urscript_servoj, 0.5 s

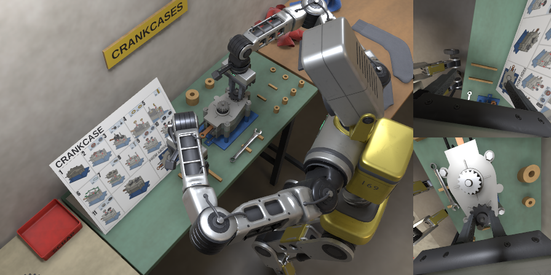R joints 100 33 -93 102 98 -91 -7, 431 -107 147, 0 0 -100, 97 -26 0, 31. L joints 122 56 -112 110 108 -89 129, 407 247 192, 0 0 -100, 98 -19 0, 110. Torso joints 372. Base. Camera 40 769 1282, 28 -48 -83, -87 -50 0
servoj([1.7414, 0.5755, -1.6217, 1.7753, 1.7175, -1.5853, -0.1141]) # right
rq_move(183) # right
servoj([2.1353, 0.9707, -1.9508, 1.9151, 1.8929, -1.5577, 2.2594]) # left
rq_move(0) # left
set_torso([0.372])
set_base([0.000, 0.000, 0.0000])

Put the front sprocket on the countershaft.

servoj([1.8043, 0.5955, -1.6059, 1.7874, 1.7782, -1.6252, -0.0534]) # right
servoj([2.1347, 0.9712, -1.9513, 1.9167, 1.8918, -1.5565, 2.2603]) # left
set_base([0.000, 0.000, 0.0003])
